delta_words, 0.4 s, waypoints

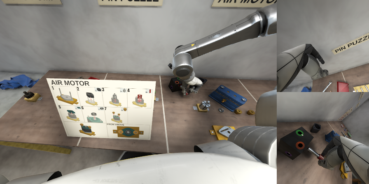R 290 444 336, 4 99 -15, 97 0 26, 4, tips 16 37 134, 17 66 135, 7 48 68, -11 46 60. L -221 -58 471, 0 100 0, 15 0 -99, 13, tips 15 -30 134, 16 -71 135, 7 -47 80, -11 -44 71. Base. Head -9 52. Camera 1366, 0 79 61, 100 0 0

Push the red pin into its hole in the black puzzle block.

R left 5 away 6 cw 2 close 4t502517494i503485495m500500500r500500500 L open 1t500499500i500500500m500500500r500500500 B500500500 E500499
